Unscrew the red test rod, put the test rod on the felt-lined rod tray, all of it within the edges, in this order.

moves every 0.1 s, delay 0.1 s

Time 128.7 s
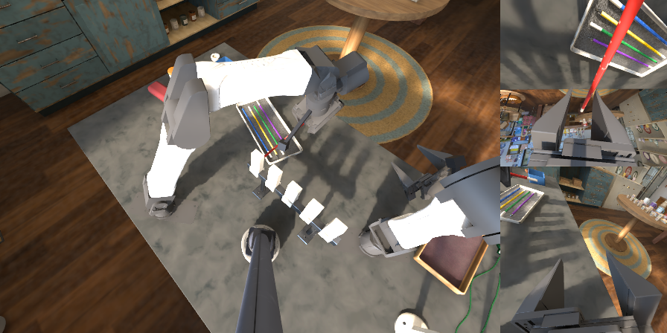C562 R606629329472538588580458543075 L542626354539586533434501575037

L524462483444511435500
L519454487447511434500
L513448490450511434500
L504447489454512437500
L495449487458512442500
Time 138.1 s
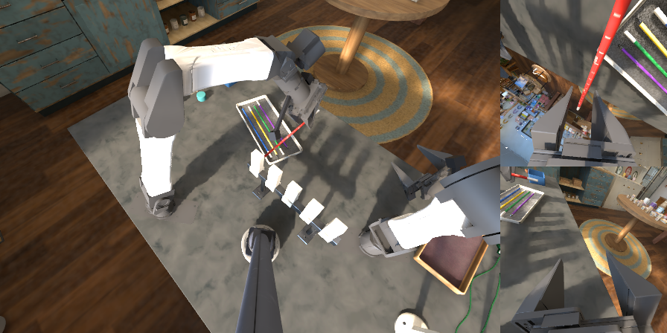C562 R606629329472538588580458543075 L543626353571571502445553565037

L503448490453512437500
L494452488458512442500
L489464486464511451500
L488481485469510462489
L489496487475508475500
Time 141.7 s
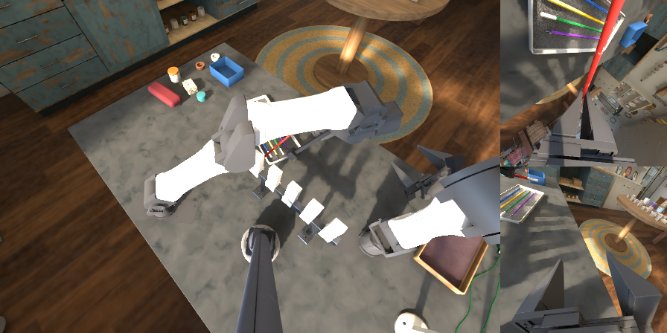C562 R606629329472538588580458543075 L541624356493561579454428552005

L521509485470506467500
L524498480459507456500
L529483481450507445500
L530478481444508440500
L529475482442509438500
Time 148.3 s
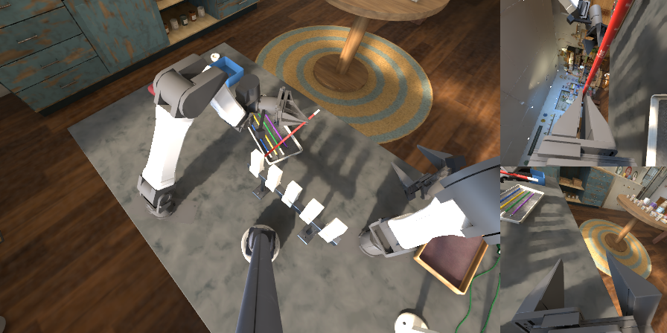C562 R606629329472538588580458543075 L542623352596491475509600500005

L497515496503502506500
L496528496506502514500
L492538494513502526500
L486547492520503537500
L478549491529504549500
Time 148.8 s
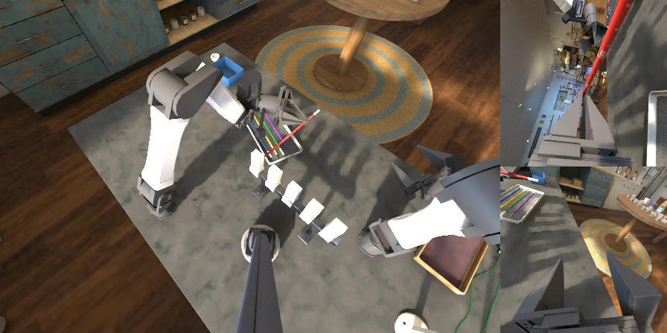C562 R606629329472538588580458543075 L542623352597503475500600510005

L470549492538504559500
L465544497546503566500
L460538504553500570500
L458530509557498572500
L457522513559497572500
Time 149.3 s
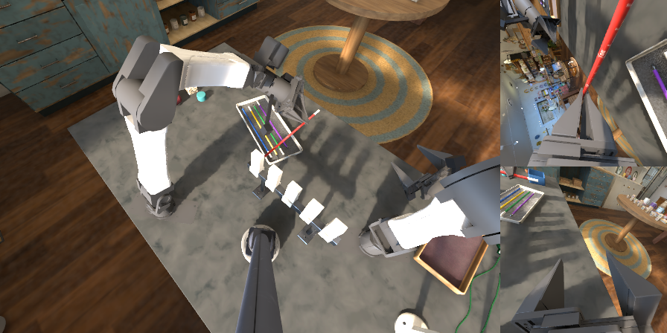C562 R606629329472538588580458543075 L543624353580559493454569556005

L456514516560496572500
L456507517559495571500
L459500518558495569500
L464493519558496567500
L472490517554497562500
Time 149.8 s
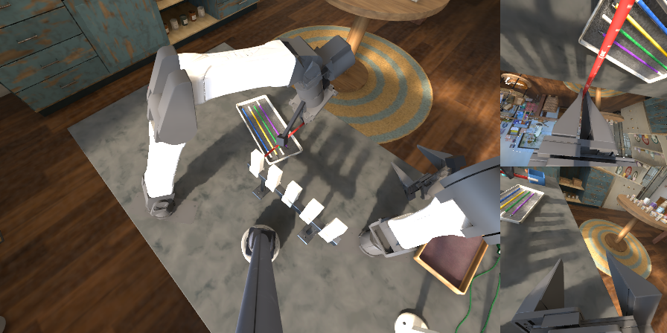C562 R606629329472538588580458543075 L542624355529583547434483573005

L481490515549498555500
L491493513539500542500
L500496512
L505499510515502514500
L507500509506502504500
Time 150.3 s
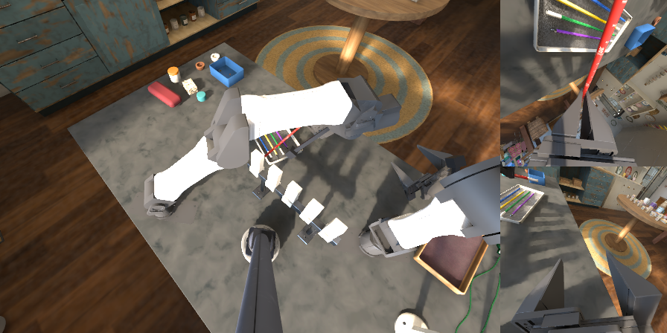C562 R606629329472538588580458543075 L541624356494563578453430554005

L508500509
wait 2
L513505500493503489532
L517509491484504479500
L522509485470506467500
L524498481459507456500
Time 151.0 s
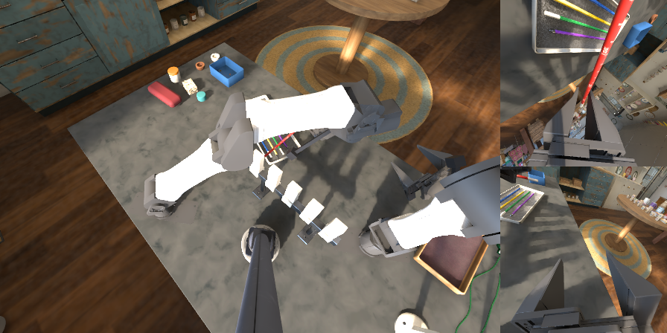C562 R606629329472538588580458543075 L542628355497567574452434557037

L528483481450507446500
L530478481445508441500
L529475482443509439500
L527473481442510438500
L524469481443511437500
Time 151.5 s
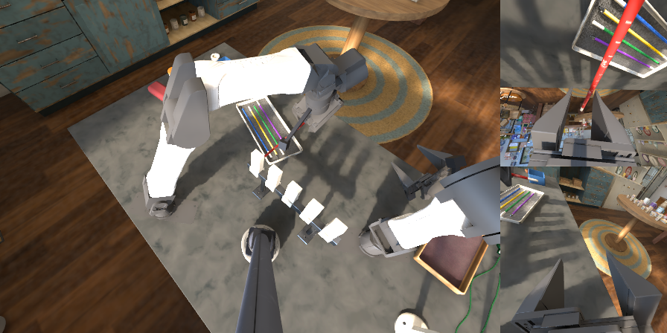C562 R606629329472538588580458543075 L542626354541585532434503575037

L521462483445511436500
L517455487447512435500
L511449490450512435500
L503448490455512438500
L493452487459511443500
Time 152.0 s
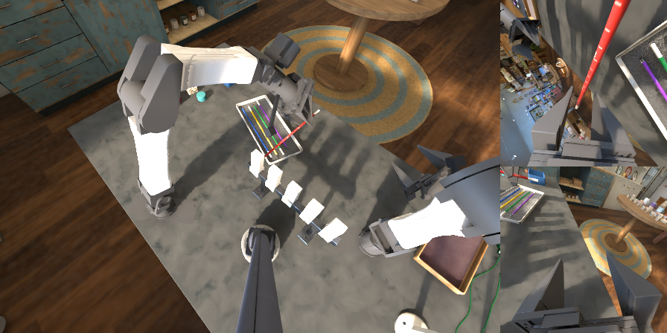C562 R606629329472538588580458543075 L544625354587548487463580547037

L489464485464511452500
L487481485469510462489
L489497488475507475500
L492503491482505485465
L494498494
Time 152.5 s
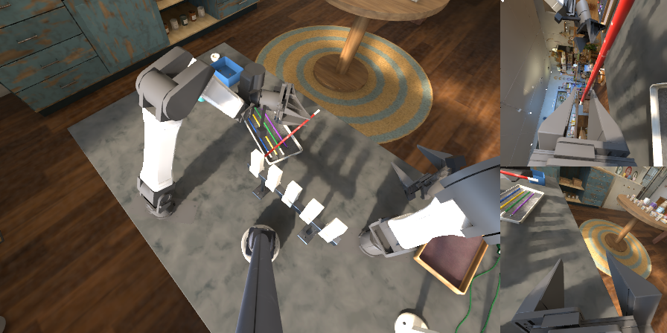C562 R606629329472538588580458543075 L542624352597498475503600506015

L495501495
hold
L496503496500502499500
L497515497503502506500
L496528497506502514500
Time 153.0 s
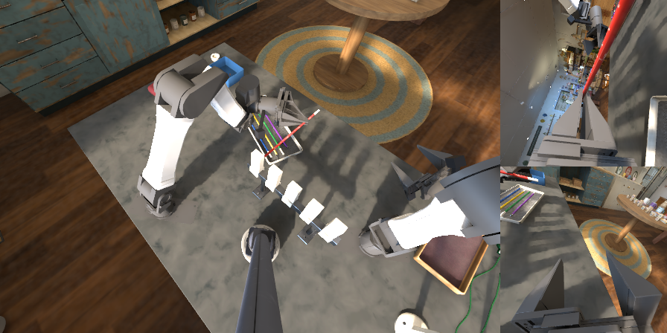C562 R606629329472538588580458543075 L542622352596491475509600500005

L492538495512502525500
L486546492520503537500
L478549492529503548500
L470549492538504558500
L465545498546503565500
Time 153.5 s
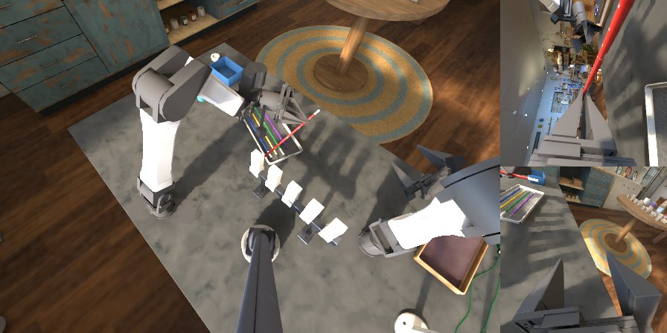C562 R606629329472538588580458543075 L543623352596517476488597521005

L461538505552501570500
L458530511556499572500
L457521515559497572500
L456513517560496571500
L457506519559495570500
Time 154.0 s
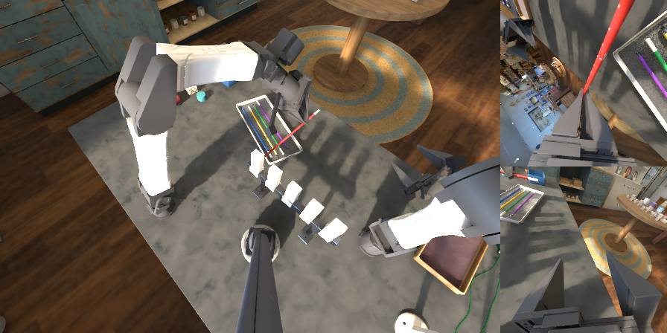C562 R606629329472538588580458543075 L543624353567574507442546567005

L460499520559495568500
L465492520558496566500
L474489518555497561500
L483488516549499554500
L494491514539500541500
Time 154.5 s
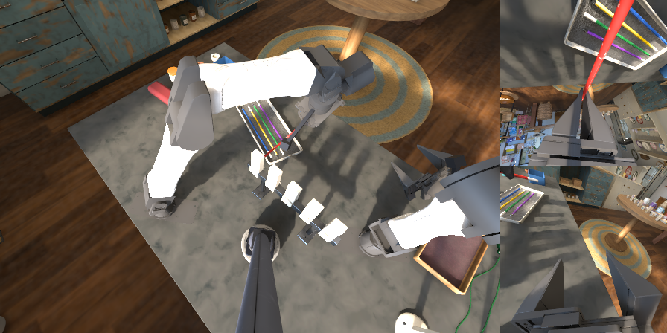C562 R606629329472538588580458543075 L542625355514579560438460567005

L503495513527502527500
L507497511515502513500
L509499510507503503500
L510499510503503499500
hold
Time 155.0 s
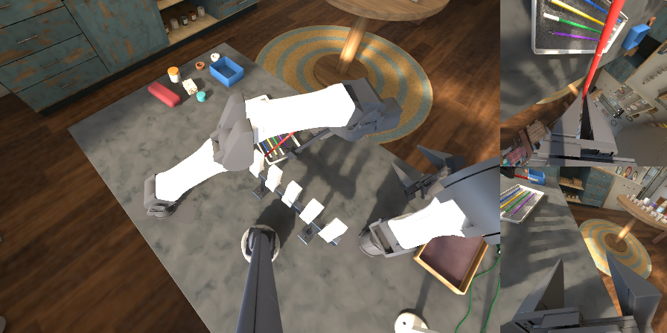C562 R606629329472538588580458543075 L541624356494564577453430554005

hold
L514504500495504489532
L518507491486505480500
L520507483472506468500
L523495479460506457500
L527483480450507446500
